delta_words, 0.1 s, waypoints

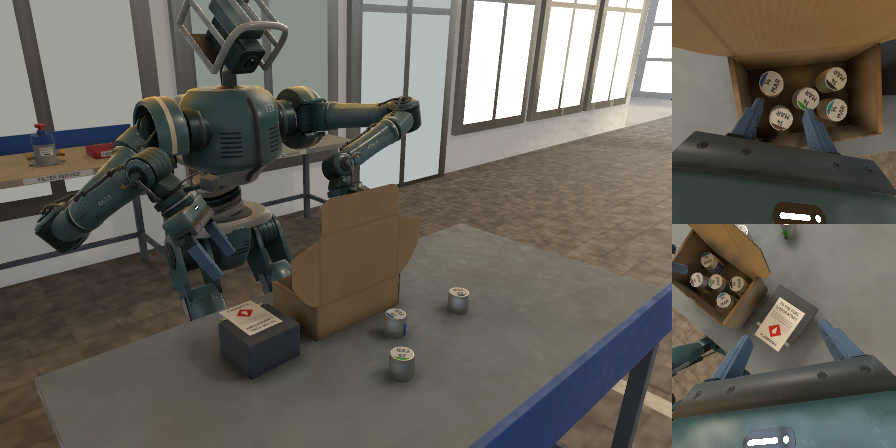R -213 388 844, 54 84 -1, -2 0 -100, 92. L 37 475 1072, 15 91 -39, -93 0 -35, 56. Base. Camera 596, 0 35 94, 100 0 0

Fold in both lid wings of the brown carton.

R right 42 up 5 near 8 tipaway 1 ccw 17 tipright 6 close 53 L right 69 up 19 away 35 tipnear 4 cw 17 tipright 1 B500500500
